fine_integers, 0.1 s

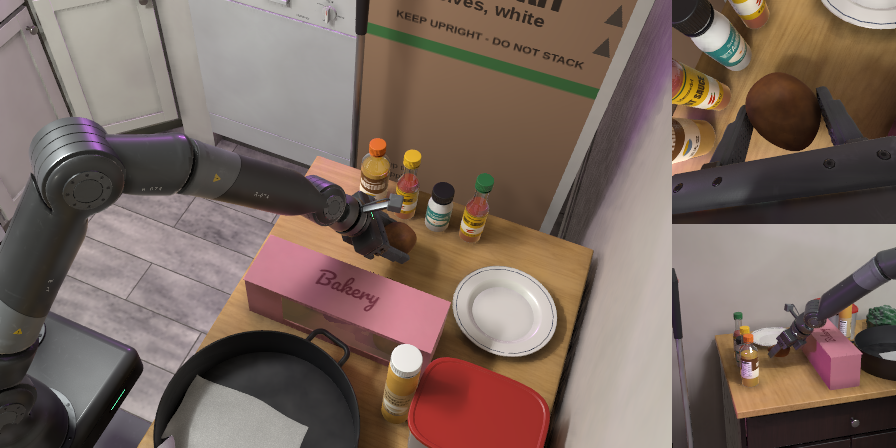R 512 561 64, 52 42 -74, 59 -80 -3, 68. Camera 696 -188 1133, -23 55 -80, 92 40 2
51156,56101,6406,-25872,-8350,-9754,6765

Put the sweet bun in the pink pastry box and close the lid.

51674,54002,11423,-25878,-8229,-8455,6493
